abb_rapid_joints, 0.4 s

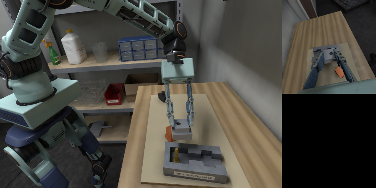R joints 4 52 43 86 105 -83 131, 611 52 155, 23 -62 -75, -93 -36 1, 39. Torso joints 414. Camera 668 -305 459, -39 77 -50, 91 40 -10
MoveAbsJ [4.2,52.0,43.4,86.4,104.9,-82.7,131.4], vmax, fine, tool0;
g_MoveTo 39.4;
Set_torso [413.5];

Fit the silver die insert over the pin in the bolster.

MoveAbsJ [4.9,55.1,40.5,81.5,106.6,-84.8,134.1], vmax, fine, tool0;
g_MoveTo 0.0;
